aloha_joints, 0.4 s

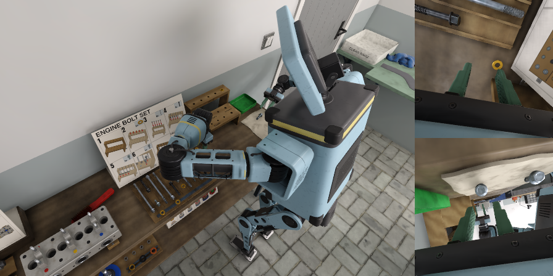R joints 65 76 -79 99 150 -60 72, 363 -285 55, -6 90 -42, -100 -6 1, 32. L joints 100 46 -99 115 79 -79 156, 413 197 53, 0 -1 -100, 100 -7 0, 42. Torso joints 473. Base. Camera -86 753 1002, 42 -50 -76, -71 -70 7
[1.742, 0.809, -1.732, 2.011, 1.383, -1.371, 2.728, 0.38, 1.142, 1.322, -1.383, 1.734, 2.615, -1.039, 1.251, 0.29, 0.473, 0.000, 0.000, 0.000]

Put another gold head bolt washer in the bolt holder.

[1.693, 0.760, -1.740, 1.899, 1.354, -1.329, 2.675, 0.38, 1.141, 1.322, -1.384, 1.734, 2.615, -1.039, 1.251, 0.29, 0.473, 0.000, 0.000, 0.000]
